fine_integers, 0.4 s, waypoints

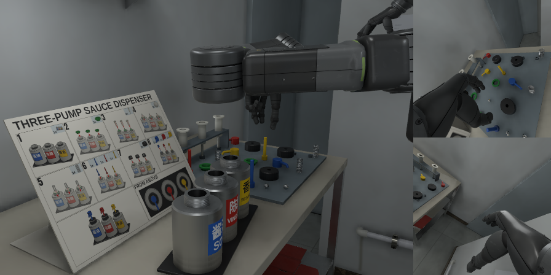R 630 -316 369, 0 0 -100, 83 56 0, 96, tips 15 -12 123, 21 106 124, 4 106 125, -13 107 122, -28 104 102. L 414 263 176, 0 0 -100, -100 -1 0, 57, tips 15 -11 124, 24 -83 126, 6 -83 125, -10 -40 66, -21 -39 59. Base. Camera -482 796 421, 89 -36 -27, -37 -93 0
63009,-31620,36949,14718,27734,19,9600,1494,-1206,12306,2111,10567,12423,395,10634,12532,-1254,10670,12162,-2815,10437,10222,41352,26329,17621,22235,-22122,9,5679,1527,-1083,12409,2369,-8251,12555,630,-8273,12512,-995,-4022,6617,-2091,-3872,5936,0,0,0

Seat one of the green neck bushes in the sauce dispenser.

63009,-31568,36947,14718,27739,27,9600,1492,-1200,12307,2112,10562,12425,393,10631,12533,-1256,10666,12164,-2816,10434,10224,42287,38833,6274,22273,-22100,13,5729,1536,-1028,12433,2375,-8269,12556,617,-8343,12521,-1010,-4018,6566,-2097,-3912,5913,1,-3,2
